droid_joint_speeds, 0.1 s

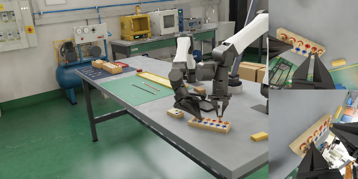R joints 48 49 72 13 62 37, 383 205 28, 9 79 -61, -43 58 69, 0. L joints 9 -1 120 52 102 54, 326 257 50, 18 18 -97, -72 69 0, 13. Camera 953 937 493, -34 -88 -32, -91 39 -11

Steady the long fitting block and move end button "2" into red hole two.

[0.00, 0.00, 0.00, 0.00, 0.00, 0.00, 1.00, -0.05, 0.00, 0.00, 0.00, 0.00, -0.03, 0.96]
